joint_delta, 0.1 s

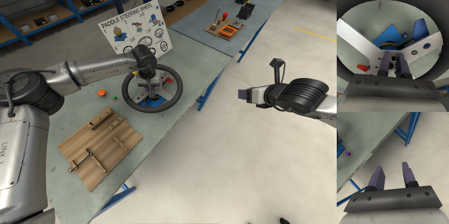R joints 99 74 -96 126 -115 61 47, 507 -330 183, 63 13 -76, 20 -98 0, 44. L joints 96 23 -101 85 -84 83 -118, 580 86 116, 0 0 -100, -2 100 0, 19. Torso joints 294. Base. Head 0 63. Camera 223 0 565, 45 0 -89, 0 -100 0

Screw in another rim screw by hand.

L504500495500504497803500 B500500500
